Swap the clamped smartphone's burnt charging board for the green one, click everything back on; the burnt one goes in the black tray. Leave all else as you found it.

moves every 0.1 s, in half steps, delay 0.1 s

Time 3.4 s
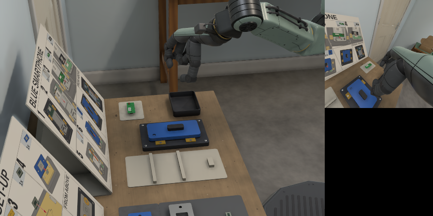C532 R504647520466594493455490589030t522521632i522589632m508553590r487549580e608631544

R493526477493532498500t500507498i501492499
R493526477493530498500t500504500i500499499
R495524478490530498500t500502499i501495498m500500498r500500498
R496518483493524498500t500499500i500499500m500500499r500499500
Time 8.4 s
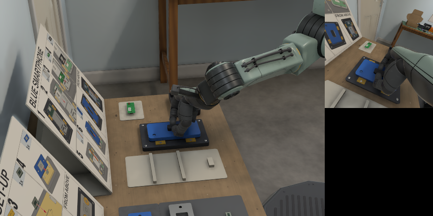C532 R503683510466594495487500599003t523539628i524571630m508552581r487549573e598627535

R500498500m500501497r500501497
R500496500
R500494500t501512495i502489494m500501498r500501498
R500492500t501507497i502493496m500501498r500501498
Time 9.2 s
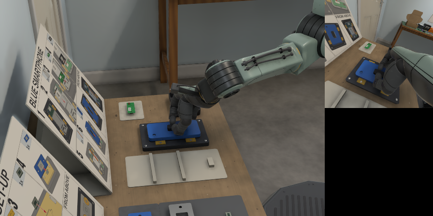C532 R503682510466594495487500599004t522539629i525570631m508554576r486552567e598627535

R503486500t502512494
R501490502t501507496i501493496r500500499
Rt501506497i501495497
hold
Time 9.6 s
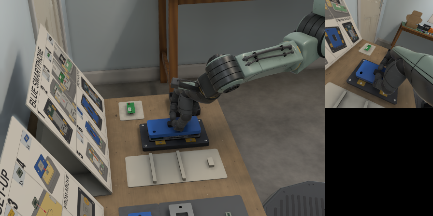C532 R503678510466594495488500599004t523539629i524570631m508554575r486552567e598627535

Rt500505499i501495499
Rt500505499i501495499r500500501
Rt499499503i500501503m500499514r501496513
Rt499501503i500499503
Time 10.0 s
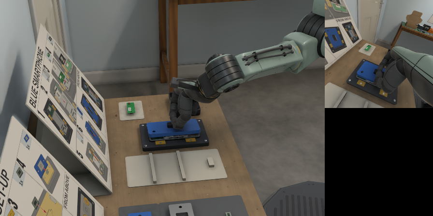C532 R503678510466594495488500599000t523546626i526563628m508554575r486552567e598627535

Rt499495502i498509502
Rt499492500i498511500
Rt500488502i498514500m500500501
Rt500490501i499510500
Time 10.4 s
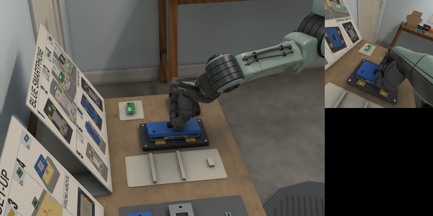C532 R503678510466594495487500599000t522542629i524570630m508553589r487548579e598627535

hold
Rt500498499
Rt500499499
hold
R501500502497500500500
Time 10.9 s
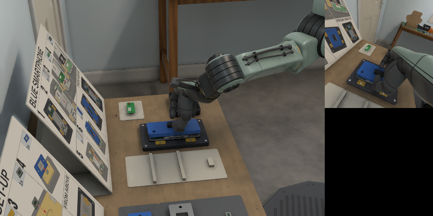C532 R503679510466594495487500599015t522533629i523580630m508553590r487548580e598627535

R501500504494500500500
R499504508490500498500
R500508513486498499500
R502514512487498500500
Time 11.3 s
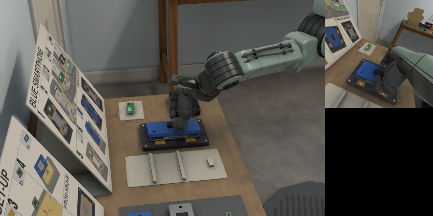C532 R503679511467594491488505599015t522532629i523580630m508553590r487548580e599628537

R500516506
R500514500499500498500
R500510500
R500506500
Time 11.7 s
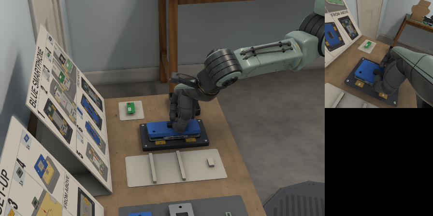C532 R503682512467593486487510599015t522532629i523580630m508553590r487548580e601629539

hold
hold
R500504500500500500500
Ri499501501
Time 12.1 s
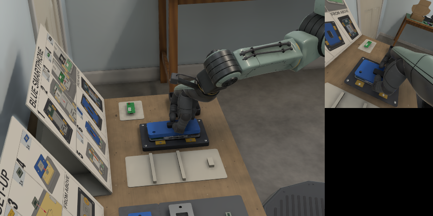C532 R503682512467593485487511599015t522532628i523580630m508553590r487548580e601629539

hold
Rt500500501
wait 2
Rt500503500i500497500
Rt500505500i501495500
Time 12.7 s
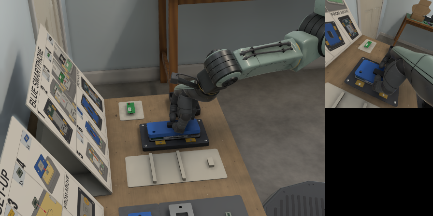C532 R503682512467593485487511598015t522532629i523580631m508553590r487548580e601629539

hold
Ri501495500
Rt499497500i500495500
Ri500495500
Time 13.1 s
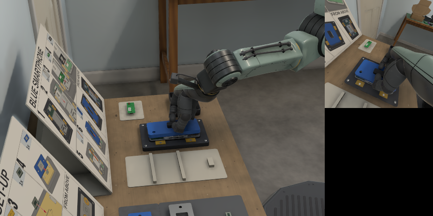C532 R503682512467593485487511598008t523536628i524574630m508553590r487548580e601629539

Ri500495500
Rt500498501i501495500
Ri501495500
R502504499i500499500
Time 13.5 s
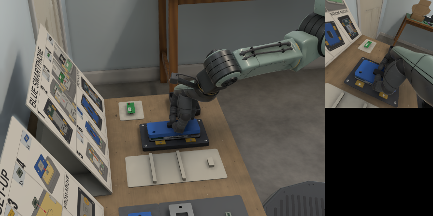C532 R503682513467593485487511599008t522534628i525569631m508553590r487548580e601629539

Rt500505499i500496498m500500498r500501499
Rt501510497i502492495m500499496r500500497
Rt501514495i503487493r500500496
Ri503487492m500500496
R500502500t500513494i502484491m500500496r500500497
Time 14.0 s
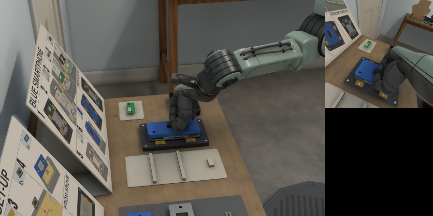C532 R503682512467593485487511599004t524537628i526568631m508552586r487548577e601629539

R500500500m500500496r500500497
R500494500i501484491m500500496r500500497
R501490502t502513494m500500496r500501497
R500484500t502509496i503487493m500500496r500501497
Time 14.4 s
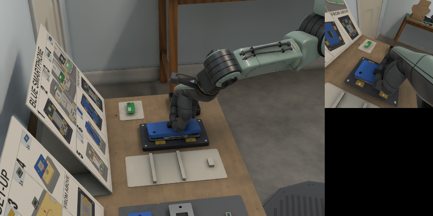C532 R503682512467593485487511599004t522537628i524569632m508552581r487548573e601629539

R500484500t501505498i502491495m500500497r500501497
R500488500m500501497r500501497
R500494500
Rm500502499r500501498
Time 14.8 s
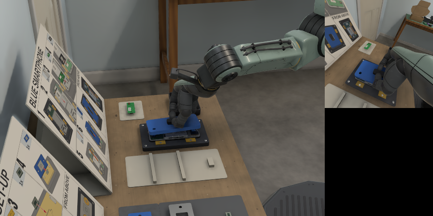C532 R503679512467593485487511599004t523537629i525569632m508552577r487550569e601629539

hold
Rr499502499
R500500497
R498500491t500504498i501492496
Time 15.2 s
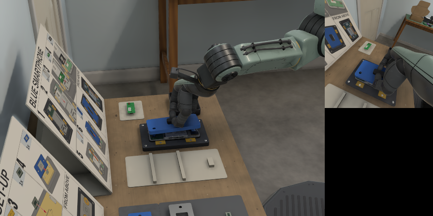C532 R503679512467593485487511599005t523537629i525568632m508554576r486551567e601629539

R492498475503500500500t500503498
R488498452503502500500i501493496
R482500429506504500500
R475500409508504501500
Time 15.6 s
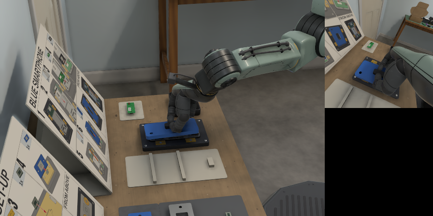C532 R501679505467594487488509599005t523537629i524569632m508554576r486552567e597627535

R474498407506502500500
R478498419506502500500t500504498i502492496
R482498429506502500500t500505497i502491495
R483500436503502500500t500506497i502490494
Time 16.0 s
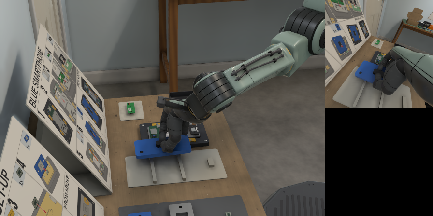C532 R495679486466594494490503599005t523537629i525569632m508554576r486552567e586617519

R484504448503502500500t501507497i502489494
R488508455t501508496i502488493
R492512465500500500500
R495520478500500500500
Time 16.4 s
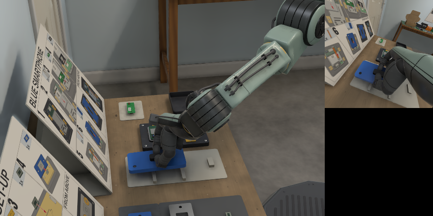C532 R492680475465594497491500600005t523537629i525568632m508554576r486552567e577605506

R498520488
R499514496
R500508500
Rt500505497i502491495
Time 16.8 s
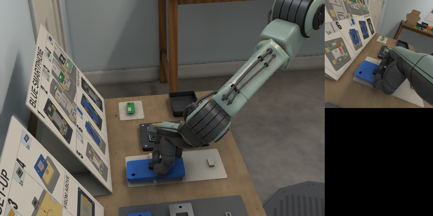C532 R491684472465594497491500600005t523537629i524568632m508554576r486552567e573597500

Rt499502499i501494497
hold
hold
Rt501501499i501497498
